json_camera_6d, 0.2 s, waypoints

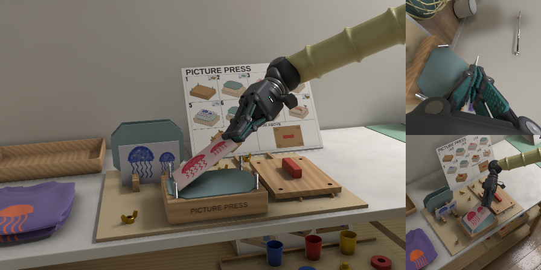R 70 -1 822, -56 64 -53, -57 -76 -31, 1. Base. Camera 376, -4 -96 -26
{"arm": {"position": [0.070, -0.001, 0.822], "rotation": [0.604, -0.132, -0.786, -0.570, -0.760, -0.311], "gripper": 0.001}, "base": [0.000, 0.000, 0.000]}

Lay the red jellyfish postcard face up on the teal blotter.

{"arm": {"position": [0.070, 0.007, 0.825], "rotation": [0.603, -0.129, -0.787, -0.570, -0.760, -0.312], "gripper": 0.000}, "base": [0.000, 0.000, 0.000]}
